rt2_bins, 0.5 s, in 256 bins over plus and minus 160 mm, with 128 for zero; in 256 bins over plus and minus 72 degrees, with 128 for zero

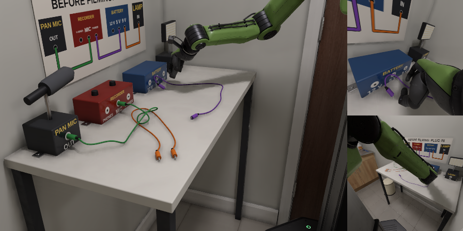R 409 -539 49, 32 -16 -94, -29 -96 7, 11, tips 17 29 107, 18 65 108, 7 44 74, -10 40 66. Base. Camera 858 570 419, -35 -84 -41, -92 39 -2

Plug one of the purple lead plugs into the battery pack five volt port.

0 127 126 124 130 124 117 227 128 128 128 128 128 128 128 128 128 128 128 128 128 128 128
